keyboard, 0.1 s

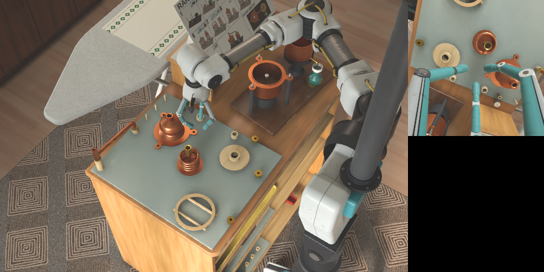R -73 1416 1062, 0 100 0, -75 0 67, 36, tips 0 -24 200, 21 12 199, -21 12 200. Base. Camera 1615, -3 81 58, 100 4 0

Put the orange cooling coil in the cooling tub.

> a7 f14 s7
